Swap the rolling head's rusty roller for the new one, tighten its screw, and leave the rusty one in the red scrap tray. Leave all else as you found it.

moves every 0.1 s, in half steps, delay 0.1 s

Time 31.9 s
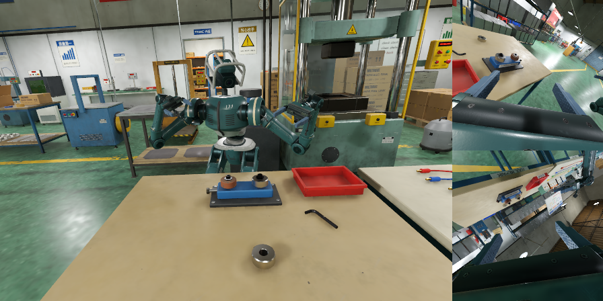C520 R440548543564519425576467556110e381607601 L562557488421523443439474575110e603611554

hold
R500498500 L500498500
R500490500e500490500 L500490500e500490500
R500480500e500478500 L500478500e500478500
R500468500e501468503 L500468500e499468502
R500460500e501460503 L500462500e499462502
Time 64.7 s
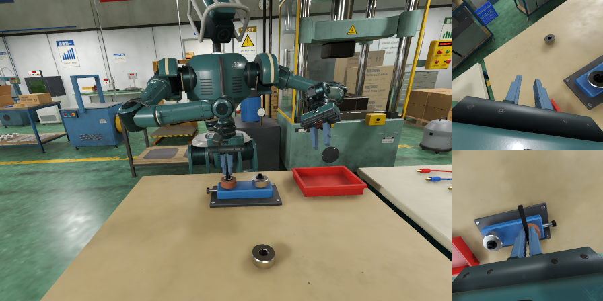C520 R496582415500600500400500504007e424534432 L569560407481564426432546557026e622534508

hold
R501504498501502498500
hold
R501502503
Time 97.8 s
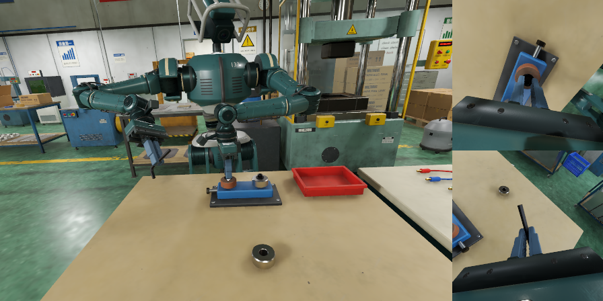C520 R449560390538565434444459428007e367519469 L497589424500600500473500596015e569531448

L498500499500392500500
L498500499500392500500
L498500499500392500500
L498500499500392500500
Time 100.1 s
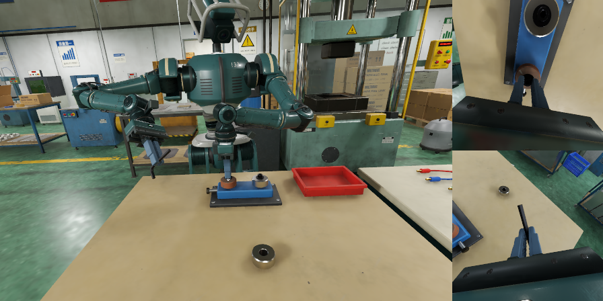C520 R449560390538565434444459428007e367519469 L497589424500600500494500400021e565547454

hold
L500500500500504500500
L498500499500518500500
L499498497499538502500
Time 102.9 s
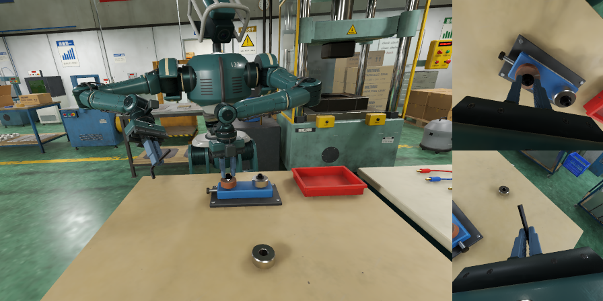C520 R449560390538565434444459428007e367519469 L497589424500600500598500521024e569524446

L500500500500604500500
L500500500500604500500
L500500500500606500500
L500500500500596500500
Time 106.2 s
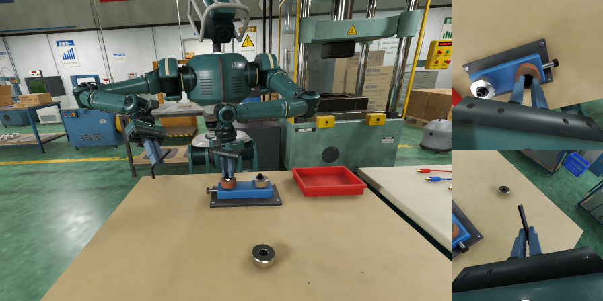C520 R449560390538565434444459428007e367518469 L497589424500600500410500544015e568534449

L498500499500392500500
L498500499500392500500
L498500499500392500500
L498500499500394500500
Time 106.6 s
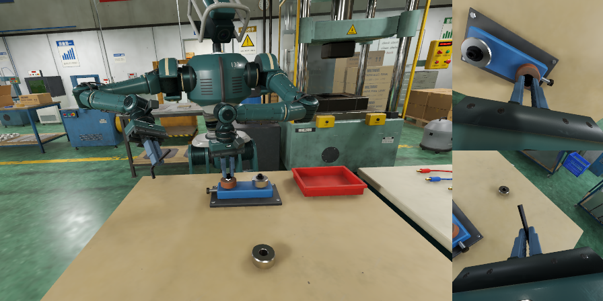C520 R449560390538565434444459428007e367518469 L497589424500600500406500466015e567538450

L498500499500394500500
L498500499500420500500
L498500499500462500500
hold
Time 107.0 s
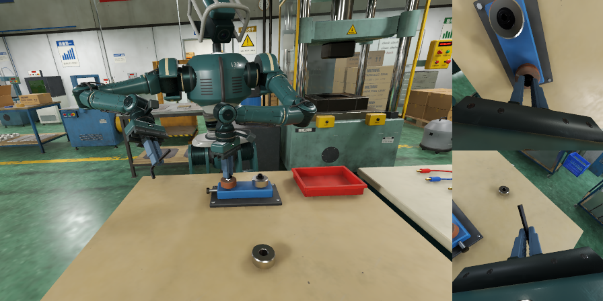C520 R449560390538565434444459428007e367518469 L497589424500600500451500413015e566543452

hold
L498498499
L498496499
L498494499
L498494499
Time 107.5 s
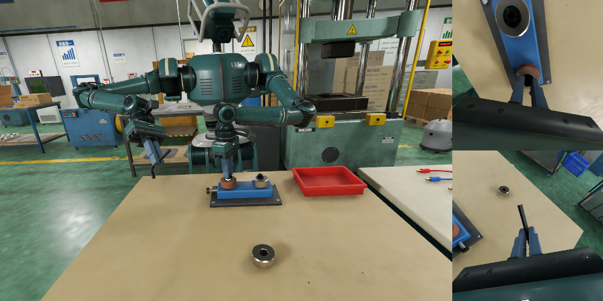C520 R449560390538565434444459428007e367518469 L497588424500600500455500411015e566543452

hold
hold
L500498500
hold
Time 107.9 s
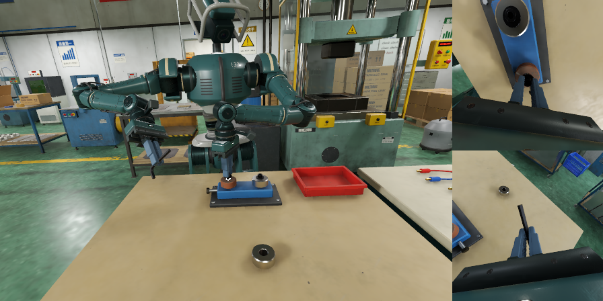C520 R449560390538565434444459428007e367518469 L497588424500600500454500411015e566543452

hold
hold
L500494500
L501486498500502500500
L499482488500510500500
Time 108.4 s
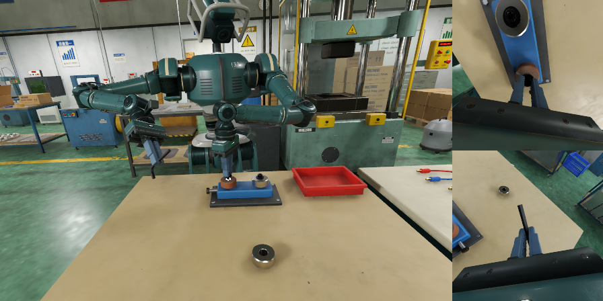C520 R449560390538565434444459428007e367518469 L497587424500600500454500411015e566542452

L499482475500522500500
L497488465500530500500
L497494459499534502500
L498498457499536502500
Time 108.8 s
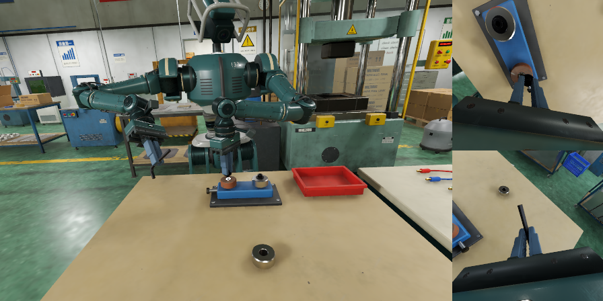C520 R449560390538565434444459428007e367518469 L497584419500600500442500418015e564539450

L498500457500538500500
L498500457498538499500
L498500457498538499500
L498500457500538500500
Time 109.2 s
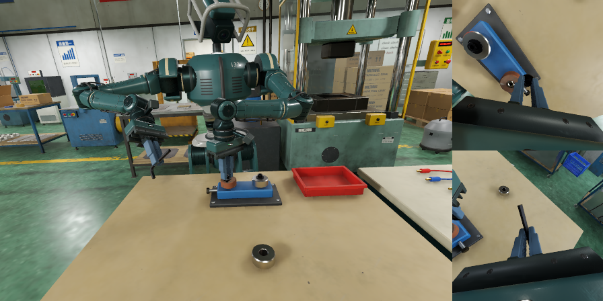C520 R449560390538565434444459428007e367518469 L497583410500600500422500437015e561535447

L498500457500536500500
L498504457499536502500
L497514459497536501500
L499538471498528499500
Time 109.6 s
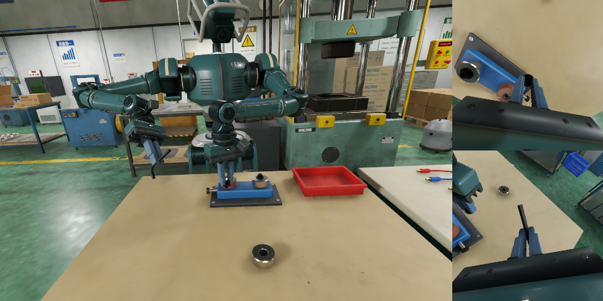C520 R449560390538565434444459428007e367518469 L496584401500600500408500461015e556531446

L498560481500516500500
L499574493
L499572497
L500556500
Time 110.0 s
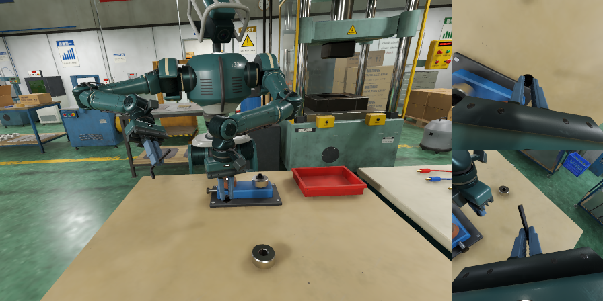C520 R449560390538565434444459428007e367518469 L496595396500600501403500474015e551534446

L500536500
L500516500
L500504500
hold
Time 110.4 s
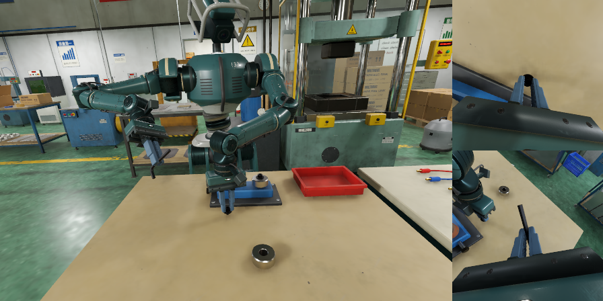C520 R449560390538565434444459428007e367518469 L496604396500600500404500474015e549538448

hold
L500502500500502500500
L500506500
L500508500
L500506500
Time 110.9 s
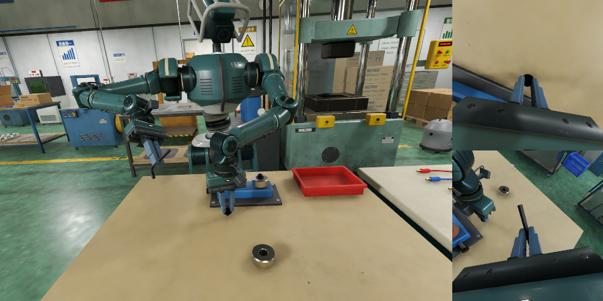C520 R449560390538565434444459428007e367518469 L496605396500600500403500475015e549538448

L500506500
L500506500
L500506500
L500500500
hold
